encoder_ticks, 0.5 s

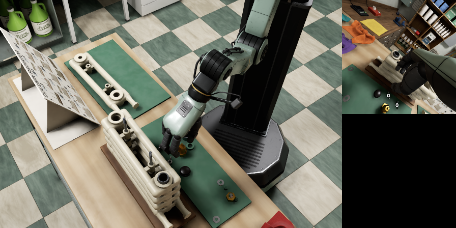R joints 9 20 105 -11 -89 15, 673 -113 219, 2 -1 -100, 89 -45 2, 44, tips 19 25 149, 31 88 150, 9 88 150, -13 48 79. Torso joints 792. Base. Camera 1227 77 1126, -56 -23 -79, -38 93 0
2147,2279,3246,1919,1038,2213,44,19,25,149,31,88,150,9,88,150,-13,48,79,792,0,0,2048

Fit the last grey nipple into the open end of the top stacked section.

2237,2096,3352,2012,1118,2094,44,19,24,149,31,88,150,8,87,150,-13,49,79,792,0,0,2048
